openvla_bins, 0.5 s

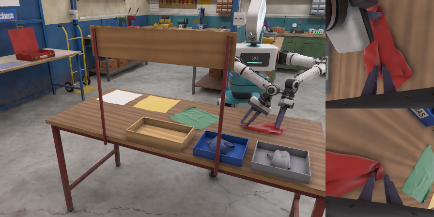R 509 88 1583, -47 75 47, -83 -56 5, 26. L 686 104 1531, -28 95 11, 22 -5 97, 14. Base. Camera 1523, 0 -92 -39

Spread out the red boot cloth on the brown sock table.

123 128 130 128 128 128 10 127 129 126 128 128 128 10 128 128 128
